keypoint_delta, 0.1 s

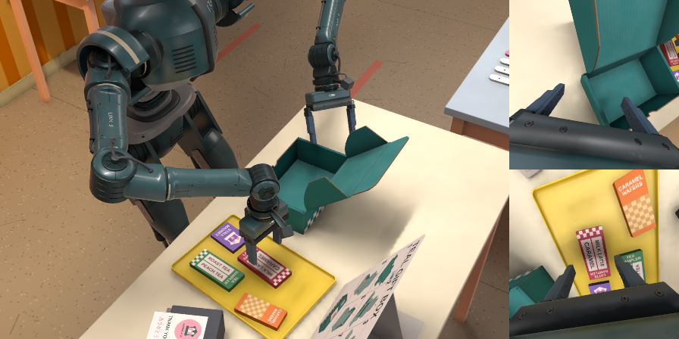R -11 1105 937, 1 100 -1, -69 0 -72, 72. L 173 1059 1280, 12 83 -54, -93 -9 -35, 104. Base. Camera 1179, -2 68 74, 100 3 0

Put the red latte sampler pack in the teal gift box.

R500500500 L517501504469497514480500473
